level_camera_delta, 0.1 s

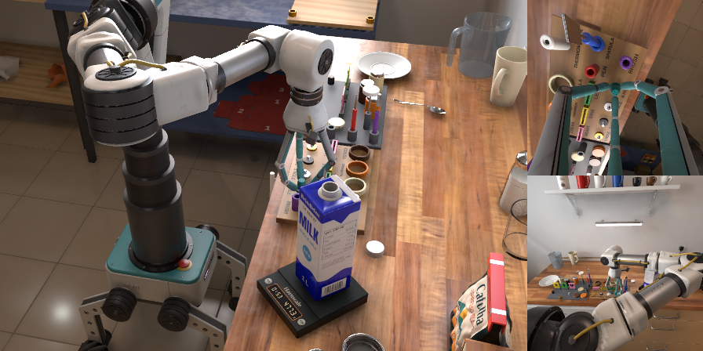R 79 821 983, 0 100 0, -91 0 41, 25, tips 0 -19 200, 17 9 200, -17 9 199. Base. Camera 1770, 0 63 77, 100 0 0

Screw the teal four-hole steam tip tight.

R500500500500507500489t500506500i495497500m504498500
